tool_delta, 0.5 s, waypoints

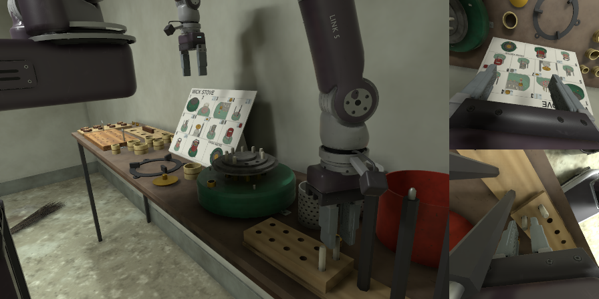R 170 279 407, -1 100 0, -98 -1 -22, 25. L -105 14 1005, 0 100 -1, -60 1 80, 94. Base. Camera 352, -2 28 96, 100 6 0

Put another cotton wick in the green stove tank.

R500500500500499500475 L500501500499500500500 B500500500
